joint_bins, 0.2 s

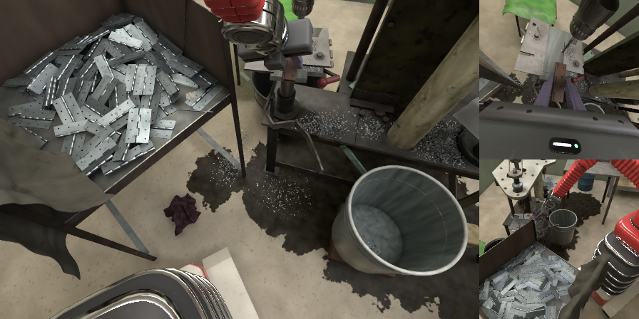R joints 48 51 96 77 -7 86, 492 -572 698, 29 -50 -82, -59 -77 26, 30. Camera 104 -286 1147, 44 -15 -89, -44 -89 -7

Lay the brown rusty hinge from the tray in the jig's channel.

127 136 119 134 128 126 0
